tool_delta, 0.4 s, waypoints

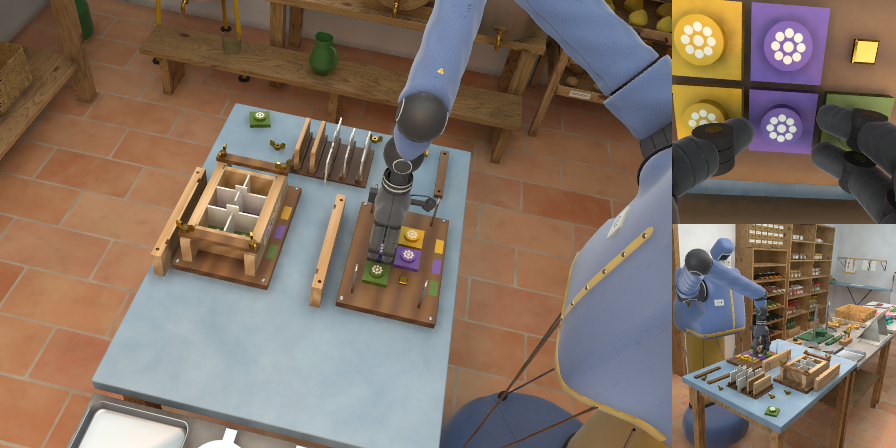R 197 1065 888, -1 100 0, -21 0 -98, 43, tips 0 -33 177, 15 33 178, -15 32 178. Base. Camera 1108, 7 75 66, 100 -9 0

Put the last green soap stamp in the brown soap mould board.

R426427450499500492498t500501500i500498500m500499500 B500500500
